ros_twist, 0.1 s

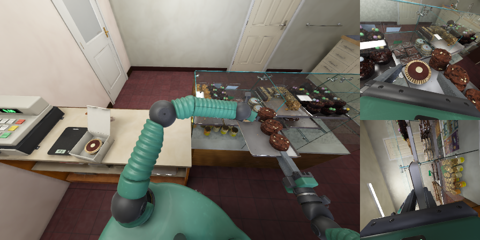R 504 -321 1154, 92 38 -12, -11 -5 -99, 25. L 686 -129 1181, 70 -27 -66, -30 -95 8, 110. Base. Head 25 52. Camera 104 28 1712, 56 26 -79, 42 -91 0

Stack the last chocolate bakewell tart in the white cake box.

right_twist: {linear: {x: 0.000, y: 0.000, z: 0.000}, angular: {x: 0.00, y: 0.00, z: 0.00}}
right_gripper: {position: 0.000}
left_twist: {linear: {x: 0.061, y: -0.016, z: -0.060}, angular: {x: 0.00, y: 0.01, z: 0.11}}
left_gripper: {position: 0.110}
cmd_vel: {linear: {x: 0.000, y: 0.000}, angular: {z: 0.00}}
head: {pan: 0.00, tilt: 0.00}
